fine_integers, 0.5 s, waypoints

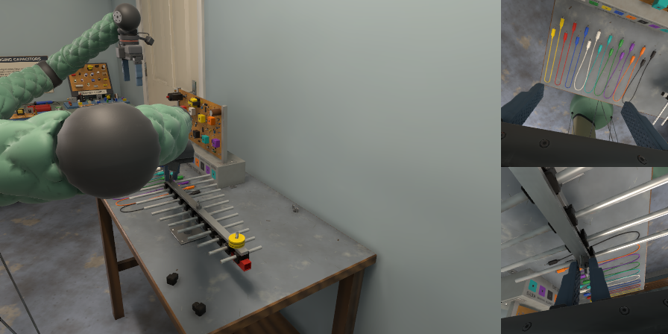R 623 175 142, -11 43 -90, -97 -25 0, 14. L 491 535 368, 0 0 -100, 47 -88 0, 110. Camera 674 -834 577, 17 91 -38, 98 -17 3
62296,17464,14209,-22201,17296,5238,1378,49094,53491,36802,-30462,-7537,-1,11000

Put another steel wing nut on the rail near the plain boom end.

62369,17469,14154,-22211,17313,5247,4105,49144,53493,36775,-30472,-7523,4,11000
